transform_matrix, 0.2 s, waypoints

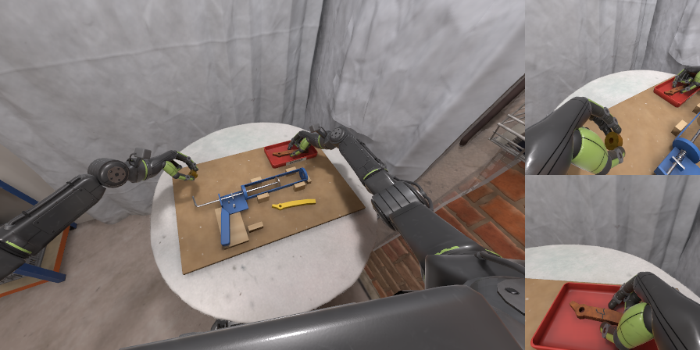R 659 -222 31, 1 60 -80, 100 0 0, 12, tips 15 29 124, 16 66 125, 7 45 63, -10 43 56, -22 41 51. L 533 152 114, -8 -64 -76, -99 14 -1, 19, tips 15 -29 124, 24 -62 125, 6 -65 125, -10 -43 56, -22 -42 51. Base. Head -9 52. Camera 98 -11 625, 61 -10 -79, -16 -99 0
right matrix: 0.001 1.000 0.007 0.659 0.797 -0.004 0.604 -0.222 0.604 0.005 -0.797 0.031; gripper: 0.012; thumb: 0.015 0.029 0.124; index: 0.016 0.066 0.125; middle: 0.007 0.045 0.063; ring: -0.010 0.043 0.056; little: -0.022 0.041 0.051
left matrix: -0.111 -0.990 -0.083 0.533 -0.757 0.138 -0.639 0.152 0.644 -0.008 -0.765 0.114; gripper: 0.019; thumb: 0.015 -0.029 0.124; index: 0.024 -0.062 0.125; middle: 0.006 -0.065 0.125; ring: -0.010 -0.043 0.056; little: -0.022 -0.042 0.051
base: 0.000 0.000 0.000
head: -0.158 0.908

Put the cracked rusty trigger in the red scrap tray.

right matrix: 0.001 1.000 0.006 0.659 0.797 -0.004 0.603 -0.222 0.603 0.005 -0.797 0.030; gripper: 0.019; thumb: 0.015 0.024 0.124; index: 0.016 0.070 0.125; middle: 0.007 0.044 0.071; ring: -0.010 0.041 0.062; little: -0.022 0.041 0.055
left gripper: 0.004; thumb: 0.015 -0.039 0.121; index: 0.023 -0.059 0.124; middle: 0.006 -0.058 0.123; ring: -0.011 -0.042 0.056; little: -0.022 -0.042 0.050
head: -0.160 0.907
